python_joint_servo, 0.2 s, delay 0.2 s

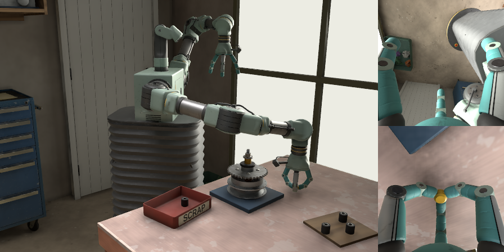R joints 83 32 -97 58 -118 94 100, 623 -284 13, -1 0 -100, 19 98 0, 14, tips 0 -16 132, 13 7 132, -13 7 132. L joints -8 136 45 121 -71 107 -72, 291 249 398, 0 0 -100, 0 -100 0, 142, tips 0 82 147, 71 -41 147, -71 -41 147. Torso joints 315. Base. Camera 442 -1701 636, -16 95 -26, 99 17 0
right.servo_j([1.454, 0.550, -1.687, 1.020, -2.052, 1.638, 1.747])
right.gripper.move(0.014)
right.move_thumb(0.000, -0.016, 0.132)
right.move_index(0.013, 0.007, 0.132)
right.move_middle(-0.013, 0.007, 0.132)
left.servo_j([-0.140, 2.366, 0.778, 2.105, -1.231, 1.870, -1.258])
left.gripper.move(0.142)
left.move_thumb(0.000, 0.082, 0.147)
left.move_index(0.071, -0.041, 0.147)
left.move_middle(-0.071, -0.041, 0.147)
torso.move(0.315)
base.move(0.000, 0.000, 0.000)

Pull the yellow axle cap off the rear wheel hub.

right.servo_j([1.428, 0.543, -1.682, 1.001, -2.055, 1.611, 1.751])
right.gripper.move(0.000)
right.move_thumb(0.000, -0.015, 0.131)
right.move_index(0.012, 0.006, 0.131)
right.move_middle(-0.011, 0.006, 0.131)
